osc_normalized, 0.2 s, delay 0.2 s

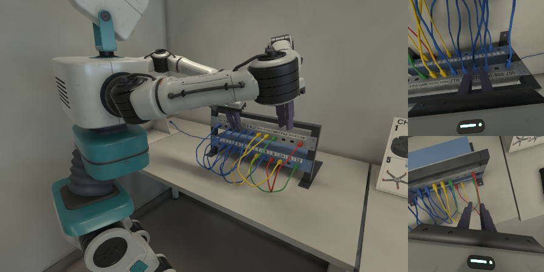R 534 -343 279, 25 -5 -97, -17 -99 0, 23. L 575 -72 190, 48 13 -87, -26 97 0, 20. Base. Camera -152 -754 530, 58 73 -36, 78 -62 0

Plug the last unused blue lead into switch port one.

[0.000, 0.000, 0.000, 0.000, 0.000, 0.000, 0.64, -0.208, 0.271, 0.064, -0.015, 0.119, -0.227, 0.68, 0.000, 0.000, 0.000]
